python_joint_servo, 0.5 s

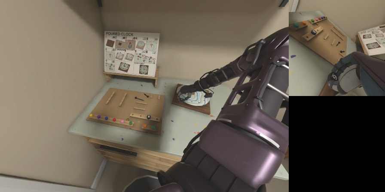R joints -17 122 -46 89 29 46 57, 344 -490 90, 6 5 -100, 81 58 8, 17, tips 13 24 104, 20 53 105, 5 53 106, -9 35 48, -18 34 43. Torso joints 606. Base. Head -34 44. Camera 118 -49 531, 60 -40 -69, -56 -83 0
arm.servo_j([-0.302, 2.130, -0.807, 1.554, 0.500, 0.806, 0.989])
arm.gripper.move(0.017)
arm.move_thumb(0.013, 0.024, 0.104)
arm.move_index(0.020, 0.053, 0.105)
arm.move_middle(0.005, 0.053, 0.106)
arm.move_ring(-0.009, 0.035, 0.048)
arm.move_little(-0.018, 0.034, 0.043)
torso.move(0.606)
base.move(0.000, 0.000, 0.000)
head.move(-0.591, 0.760)

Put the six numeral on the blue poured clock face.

arm.servo_j([-0.365, 1.974, -0.841, 1.187, 0.437, 1.031, 1.026])
arm.gripper.move(0.002)
arm.move_thumb(0.015, 0.048, 0.094)
arm.move_index(0.018, 0.041, 0.101)
arm.move_middle(0.005, 0.042, 0.101)
arm.move_ring(-0.008, 0.034, 0.048)
arm.move_little(-0.017, 0.033, 0.044)
